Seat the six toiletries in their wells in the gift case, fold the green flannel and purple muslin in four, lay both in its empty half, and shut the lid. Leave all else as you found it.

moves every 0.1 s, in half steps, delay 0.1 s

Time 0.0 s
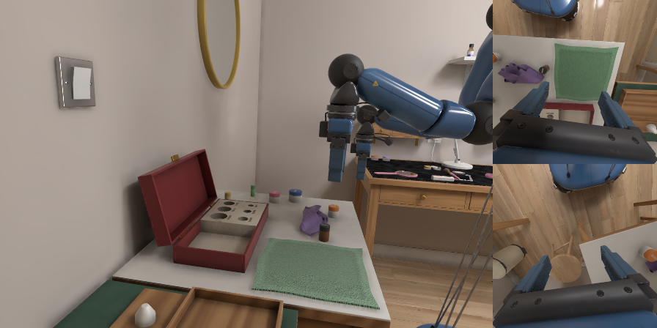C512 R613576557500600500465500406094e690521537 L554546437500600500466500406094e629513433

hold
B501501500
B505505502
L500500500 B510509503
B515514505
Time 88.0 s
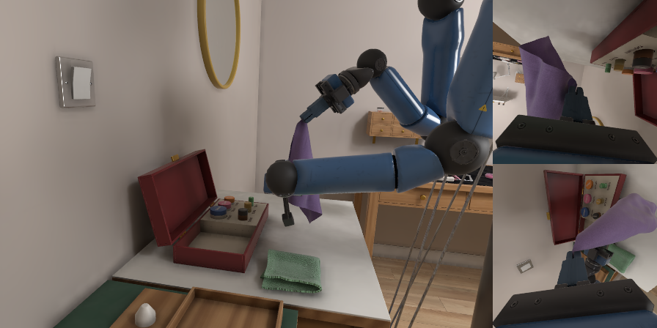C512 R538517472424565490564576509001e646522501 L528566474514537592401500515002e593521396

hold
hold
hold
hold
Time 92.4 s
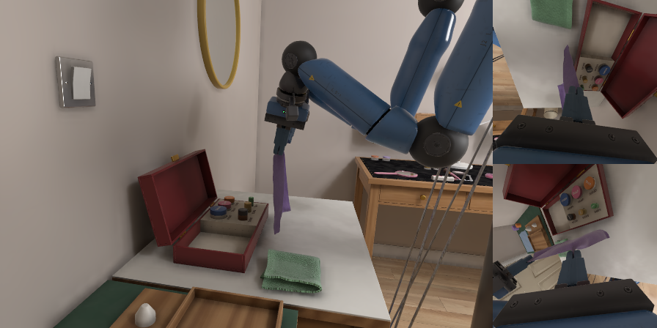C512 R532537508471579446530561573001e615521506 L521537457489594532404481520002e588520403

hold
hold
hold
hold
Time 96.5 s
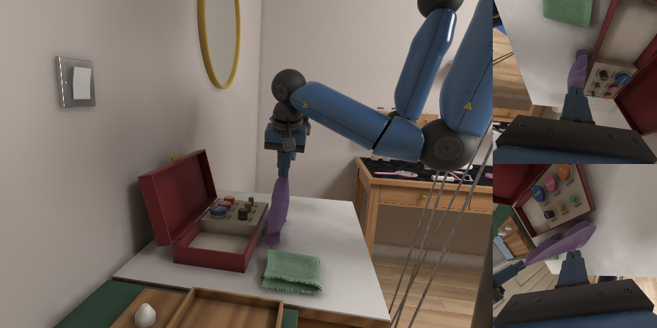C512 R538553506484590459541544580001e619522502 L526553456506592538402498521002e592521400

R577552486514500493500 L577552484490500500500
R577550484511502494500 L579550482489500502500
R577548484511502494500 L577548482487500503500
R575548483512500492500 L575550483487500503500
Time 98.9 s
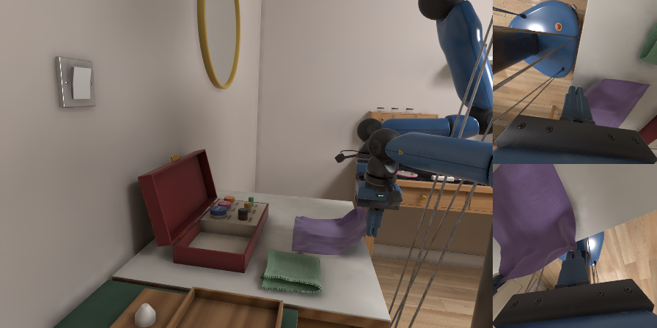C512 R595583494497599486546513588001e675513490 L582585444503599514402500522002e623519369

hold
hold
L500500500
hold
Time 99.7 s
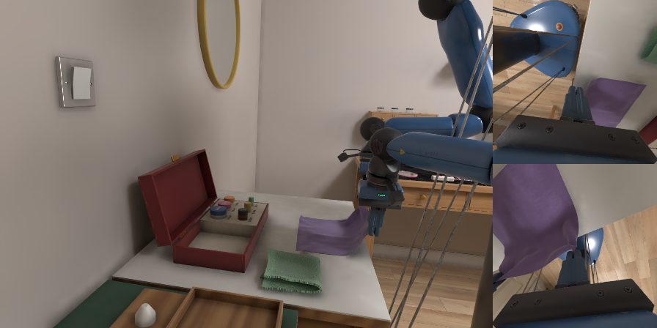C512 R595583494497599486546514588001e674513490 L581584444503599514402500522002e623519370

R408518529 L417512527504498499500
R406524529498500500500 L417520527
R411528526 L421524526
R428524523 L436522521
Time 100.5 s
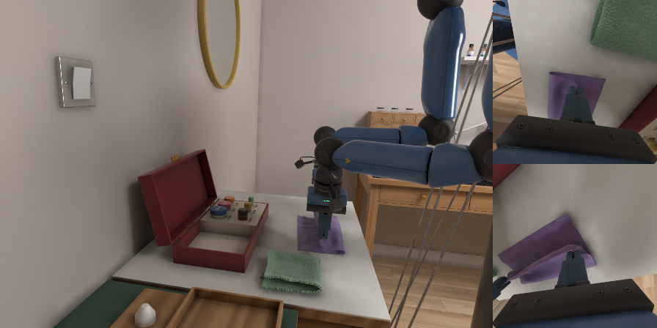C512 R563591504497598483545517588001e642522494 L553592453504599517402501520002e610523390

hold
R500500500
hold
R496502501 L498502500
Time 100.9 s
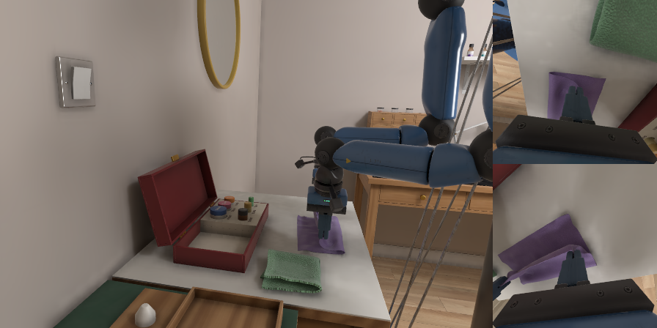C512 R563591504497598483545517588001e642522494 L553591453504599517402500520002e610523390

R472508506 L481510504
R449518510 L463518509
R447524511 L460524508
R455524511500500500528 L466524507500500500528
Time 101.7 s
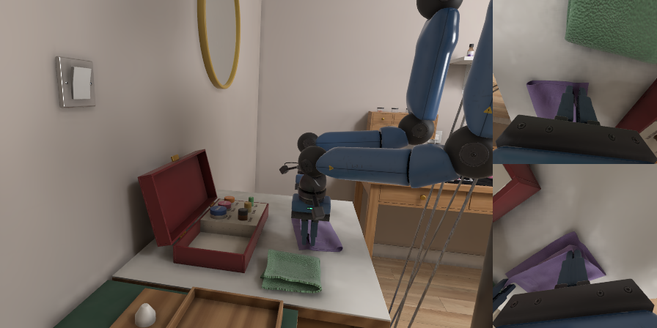C512 R551597507497598483545517588001e629523497 L544597455504598517402501520019e603523396

hold
hold
hold
hold
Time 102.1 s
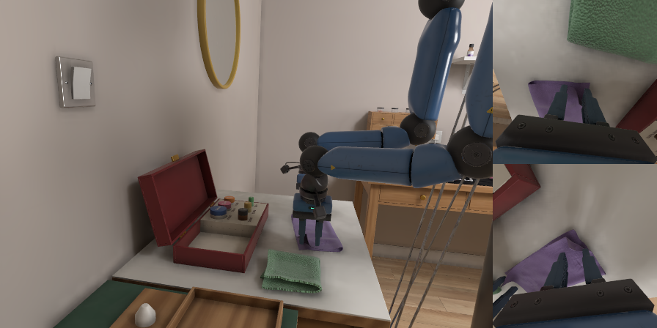C512 R552597506497598483545517588029e629523497 L545597455504599517402500520030e603523396

hold
hold
hold
R499468494500508500500 L497468495500494500500
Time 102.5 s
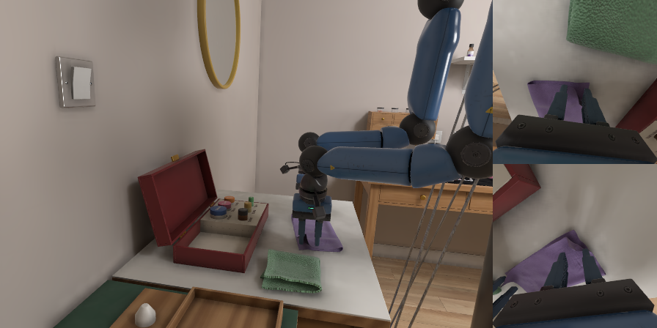C512 R551597506497598483545517588029e629523497 L545597455504599517402500520030e603523396

R499440485500520498503 L494438489500488500500
R498448473500540498500 L490446478498478498500
R498472463500556498506 L488468469497468497500
R499490459501562496500 L485484466495464497500
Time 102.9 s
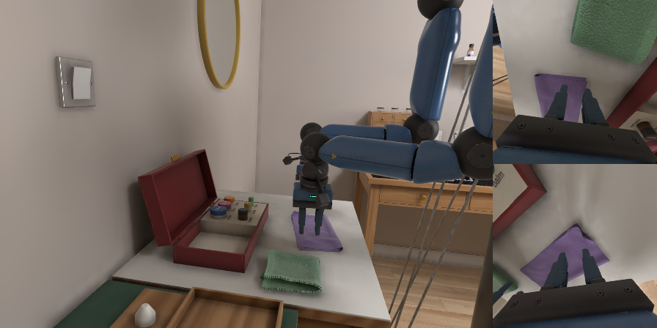C512 R551588503495599484559516579029e632523497 L543588452503599517401501511030e605523394

R497496458501562496500 L485492466495464497500
R497498458500562498500 L485494466497464497500
R496498460500562498504 L485494466496464499500
R498498461498564498500 L485492466494464499500
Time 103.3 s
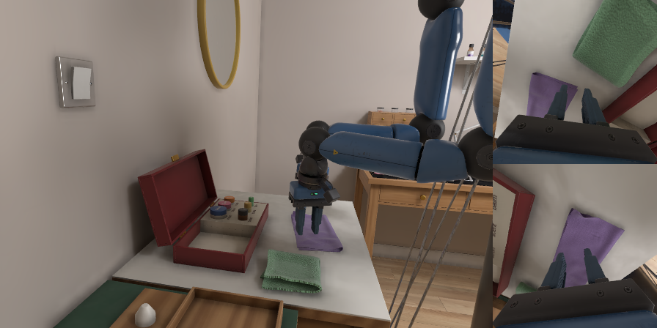C512 R551586494490599489589514543035e636523496 L540585445501599514402503483030e607523393

R499498459500564498503 L485492466495464497500
R499498459501564496500 L485492466497464497500
R499496459499564496500 L485494466497466497500
R498496461498562498500 L485494466496466499500
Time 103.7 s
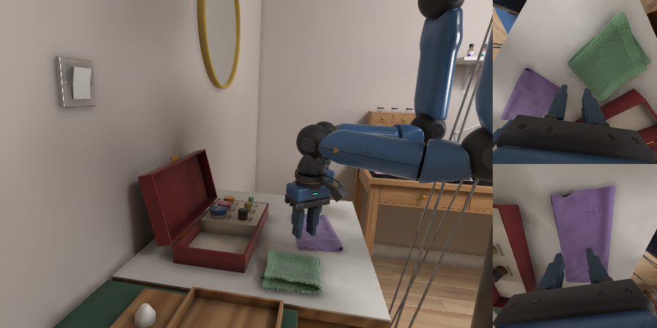C512 R550586485488599494599512497042e636523497 L537584437499599511410504456030e607523392

R498498461500562498505 L485492466496464499500
R500498461501564496500 L487494465495464497500
R500498459501564496500 L487494465495464497500
R500498459500564498500 L487494466497464497500
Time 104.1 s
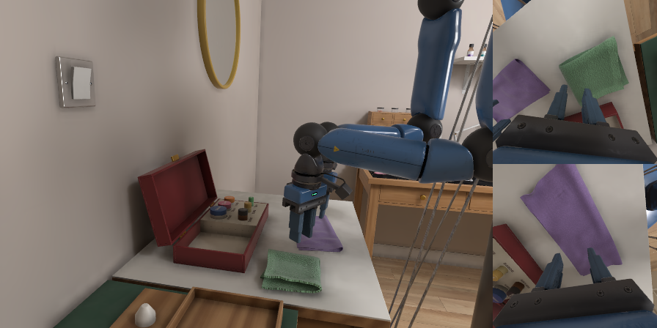C512 R550586476489599501587510451047e633523497 L533582429498600507425504434030e607523392

R500498459500564498504 L485492466497464497500
R500498459499562496500 L485492466494464499500
R500496459498562498503 L487492467494466499500
R500496459500564498500 L487494466497466497500
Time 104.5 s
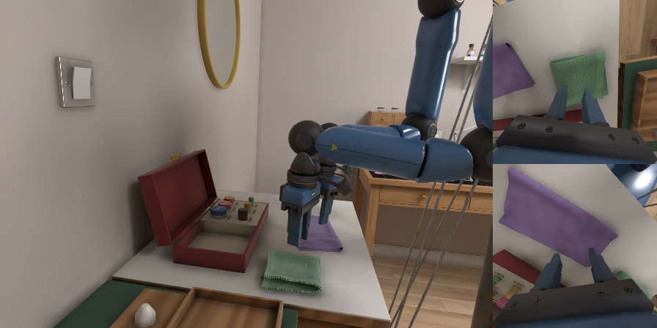C512 R550585467493600506554509416051e628523495 L530581422499600504447502415030e606523392

R500498459501564496500 L487494466497466497500
R500498459501562496500 L490494471497470497500
R502500460500560498503 L492496478496476499500
R503510466498552498500 L496498489498488500500
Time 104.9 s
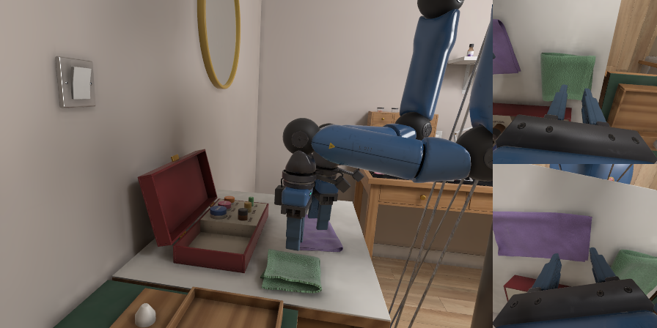C512 R550585458498600509509509401054e621522490 L527579415500600501470501405030e604523393

R501518476498538498500 L498498498
R501512488500520500500
hold
R500500500
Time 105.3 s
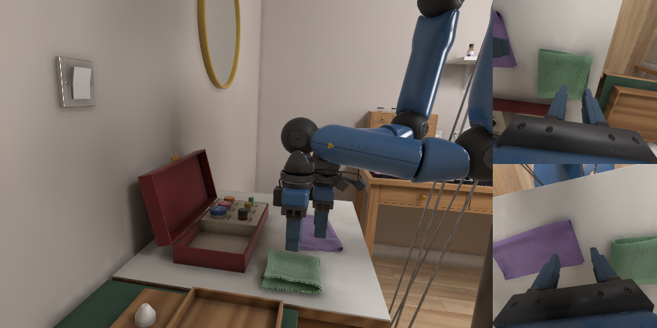C512 R550587452502600509480509402057e618521488 L527579413500600500475500403030e604523393

hold
R502504500
R507524508500490500500
R510542512500482500500
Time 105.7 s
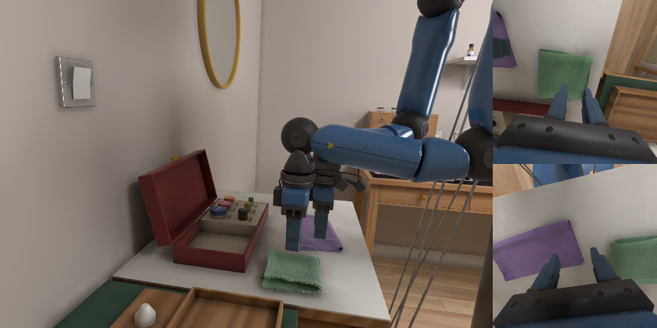C512 R550588452501600509481509402057e618521488 L527579413500600500475500403030e604523393

R510544512500484500500
R507540508500488500500
R503536505
R500528500
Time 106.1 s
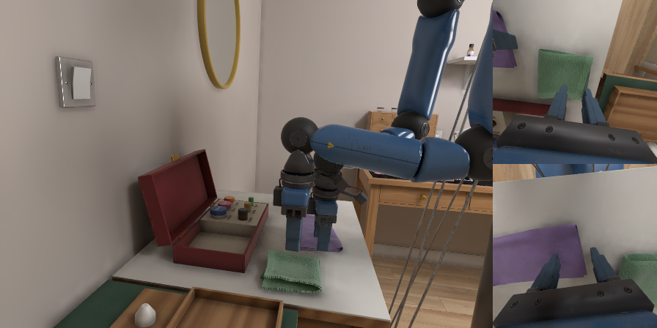C512 R552598455501600509492509401057e619522489 L527579413500600500475500403030e604523393

R498516500
hold
R500506500500500500460
R500506500500500500460
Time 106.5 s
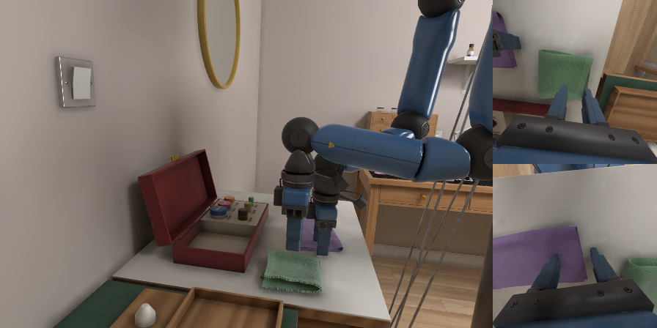C512 R552600455501600508492508401057e619521488 L527579413500600500475500403030e604523393

R500504500500500498460
hold
R500504500502500500500
R502504502502500500460
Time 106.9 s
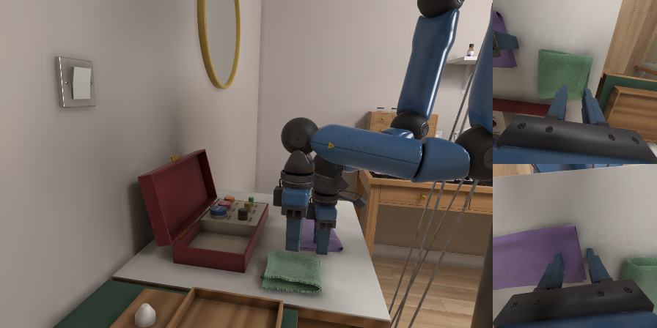C512 R552601454501600507493508401036e618521488 L527579413500600500475500403030e604523393

R501502504502500500471
R501502504
hold
hold
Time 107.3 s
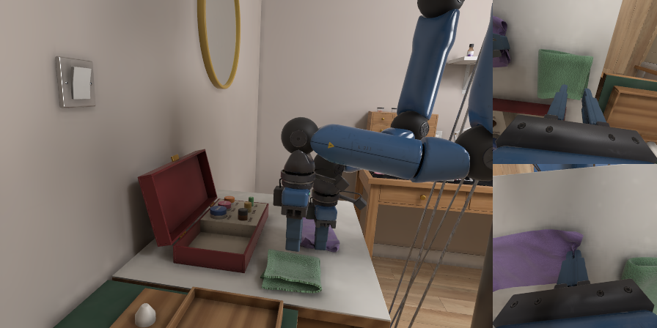C512 R552601455500600508493508401002e619521488 L527579413500600500475500403030e604523393

hold
hold
R503476513492500500500
R505448526482500500500
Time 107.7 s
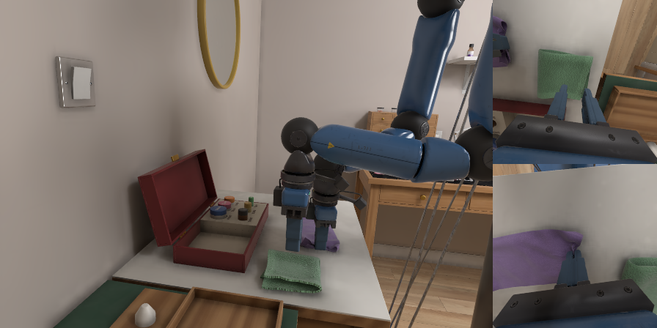C512 R552600455500600508493508401002e619521488 L527579413500600500475500403030e604523393

R503440535473502500500
R503446542471502502500
R503456544469500502500
R503464542469500502500
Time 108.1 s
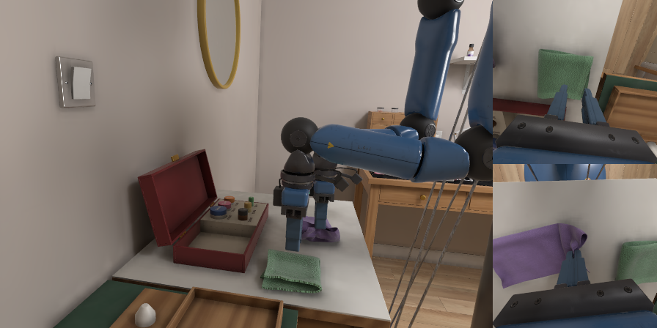C512 R553588463499599488492488401002e628523495 L527579413500600500475500403030e604523393

R503472542469500502500
R503476542469500504500
R503480542469500504500
R503484542469500502500
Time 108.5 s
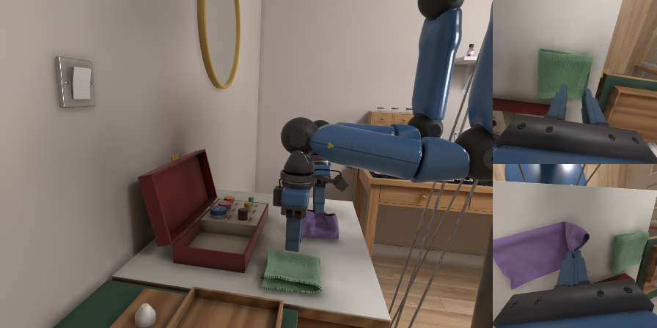C512 R554582472497593464493464407002e634523497 L527579413500600500475500403030e604523393

R503488542469500502500
R503492542469500502500
R503496542469500502500
R503500542469500502500
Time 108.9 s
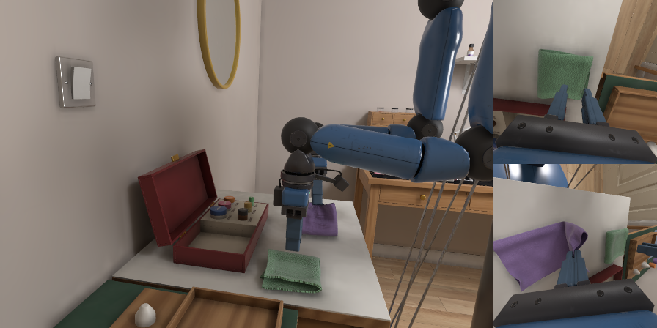C512 R554580482496581442493442419002e634523496 L527579413500600500475500403030e604523393

R503504544471500504500
R503510542471500502500
R502518539471500502500
R503528535473500502500
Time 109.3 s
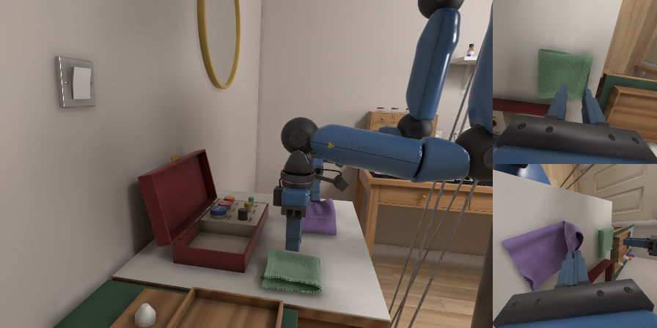C512 R555581491494565425495424435002e628523499 L527579413500600500475500403030e604523393

R504534529479500502500
R501534523485500501500
R501522513492500500500
hold
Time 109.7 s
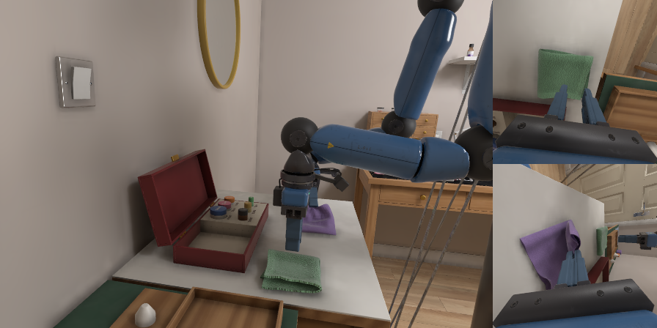C512 R555588497493553415496415447002e619521506 L527579413500600500475500403030e604523393

hold
hold
hold
hold
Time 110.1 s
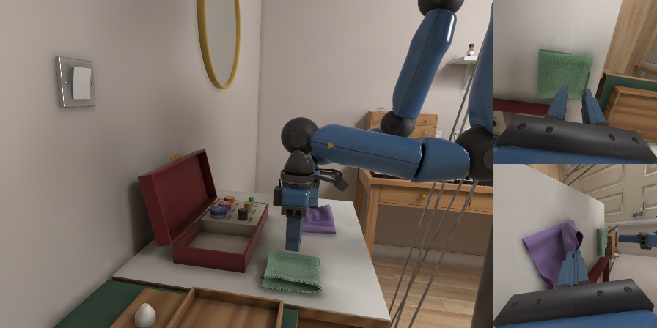C512 R556588497493553415496415447002e618521507 L527579413500600500475500403030e604523393

R501508516 L506506528500500500510
R503516533 L515512556500500500522
R502520537 L521516574
R502520529500500500518 L522520580500500500523
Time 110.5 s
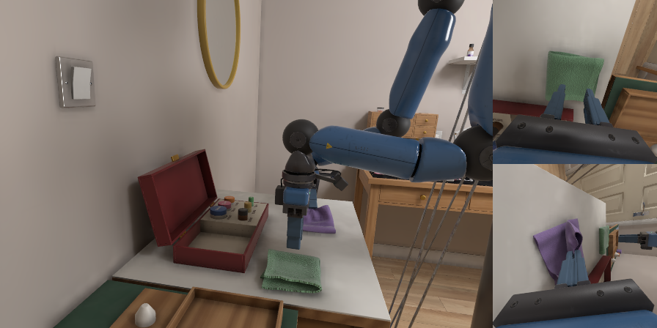C512 R556591502493553415496415448002e616521509 L529581421500600500475500403044e604523393

R501510516 L517526565
L511528543
L506516520
L503504505
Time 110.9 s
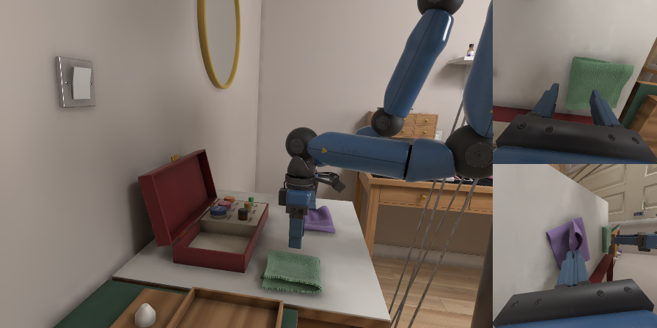C512 R556593505493553415496415448009e613519512 L532586434500600499475500403060e602523395

hold
R501500504
R503494525
R504482548
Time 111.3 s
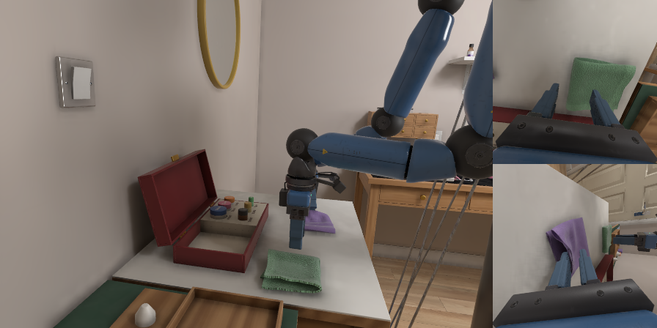C512 R556593506493553415496415447020e613519512 L532587434500600500475500403060e602523395

R504464558502500498500
R502448556506500499512
R503450542518500500500
R503462523529498498523
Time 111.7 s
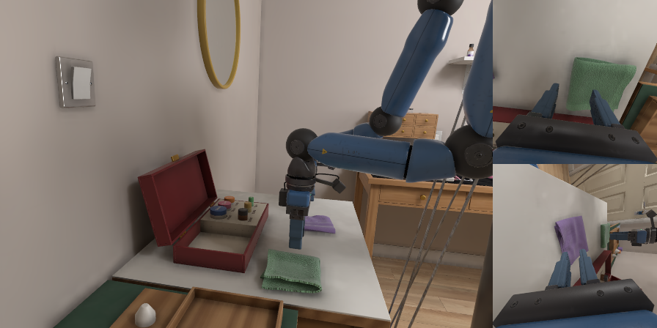C512 R557584518493556418495417444022e613519516 L532587434500600500475500403060e602523395

R503472513533498497500
R502476511535500497510
R499478512535500497500
R499480512533500497507
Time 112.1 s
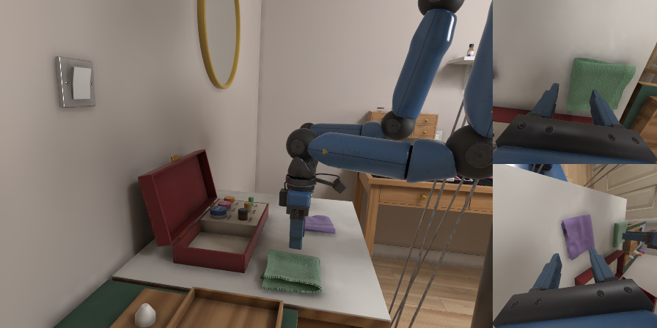C512 R557578521495576435494435424053e619521508 L532587434500600500475500403060e602523395

R500482510527500498500
R501486506521500498500
R501492504513500499500
hold
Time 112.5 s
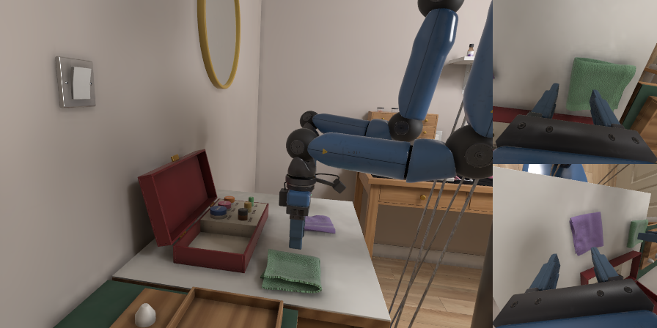C512 R557574523496587451493451413060e623522504 L532587434500600500475500403060e602523395

hold
R500500500
hold
L498500500
L498500502
hold
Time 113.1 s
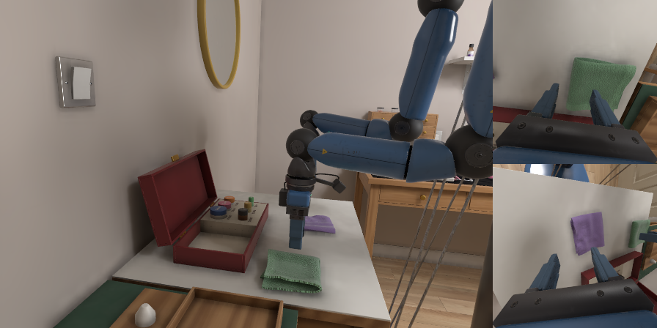C512 R558574523496588452493452413060e623522504 L532587434500600500475500403060e602523395

hold
hold
L494522499500498500500
L488546498
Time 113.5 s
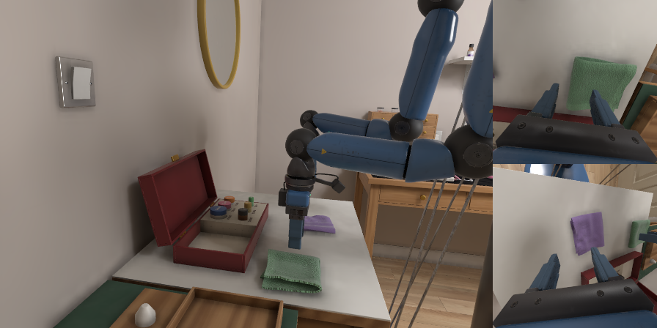C512 R558574523496588452493452413060e623522504 L532587434500600500475500403060e602523395

L488548498500498500500
L492540498
L496532499
L500528500
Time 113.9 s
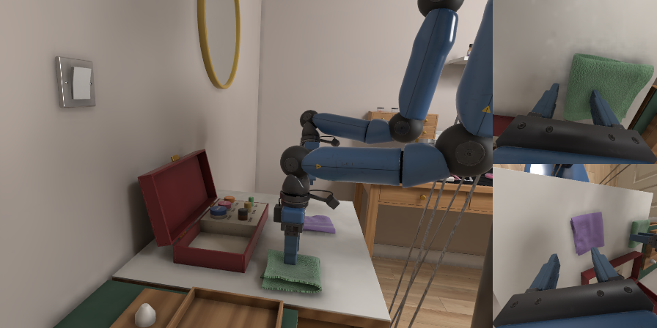C512 R557574523497588452493452413060e623522504 L530597434501600500476500403060e599522397

L502518500
L502510498500500500460
L500512498502500498460
L500512498502500498460
